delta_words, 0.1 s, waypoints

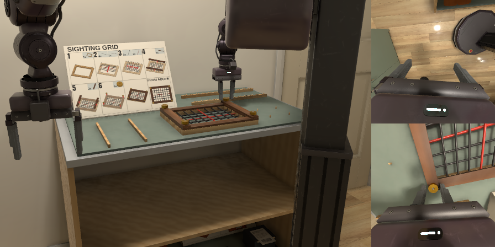R 167 402 1513, 0 100 0, -97 0 -24, 36. L -282 302 713, 0 100 0, 98 0 21, 110. Base. Camera 463, 0 32 95, 100 0 0

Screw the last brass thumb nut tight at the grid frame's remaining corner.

R left 4 up 20 near 1 tipaway 0 L near 1 tipleft 1 B500499500
